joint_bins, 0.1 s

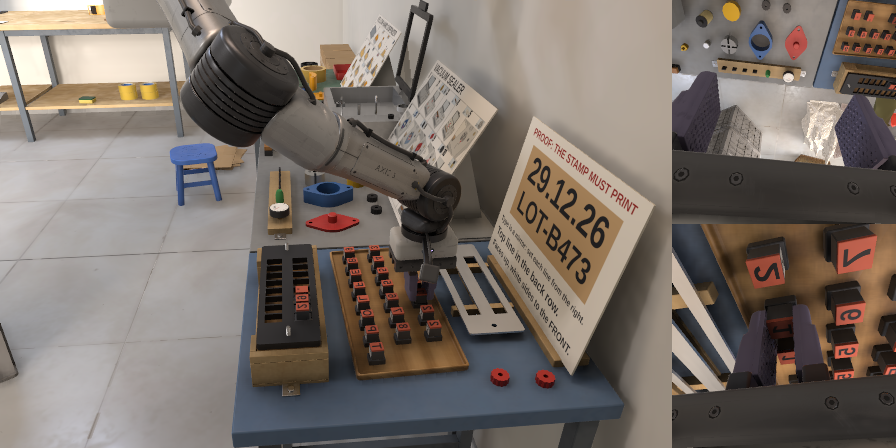R joints 41 59 -79 87 65 -58 117, 430 -421 37, 0 0 -100, -100 -9 0, 17. L joints 97 8 -82 97 98 -98 90, 444 -62 483, 0 0 -100, 0 -100 0, 94. Torso joints 416. Base. Camera 274 -1141 546, 3 88 -48, 100 -3 0

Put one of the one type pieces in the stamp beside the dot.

129 137 128 142 128 125 133 0 128 128 128 129 128 128 128 255 128 128 128 128
